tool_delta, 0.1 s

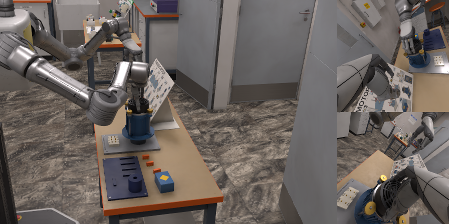R -124 747 1661, 2 100 3, -12 -3 99, 92, tips 9 -5 134, 26 102 135, 6 105 135, -12 102 131. L -163 656 1906, 0 100 0, -78 1 63, 26, tips 14 -22 134, 16 -80 135, 7 -47 80, -11 -43 71. Base. Camera 963, 2 43 90, 100 -4 0

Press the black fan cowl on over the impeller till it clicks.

R501499515501501500485t502554498i498469499m499480499r500492501 L498499501500500500499t500500500i500501500m500500499r500500500 B500500500
